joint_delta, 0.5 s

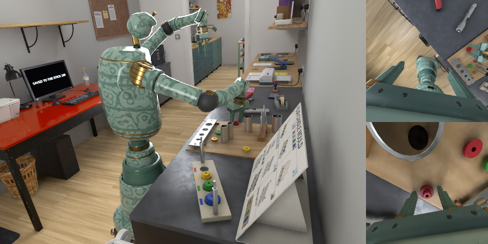R joints 71 37 -68 81 110 -106 148, 538 -207 28, -5 16 -99, -96 -27 1, 51. L joints 135 24 -102 86 164 -120 101, 474 111 368, 0 0 -100, 0 -100 0, 110. Torso joints 314. Base. Camera -3 -1360 569, 19 90 -38, 97 -24 -8

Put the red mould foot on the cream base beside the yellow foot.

R501499500499500500500450
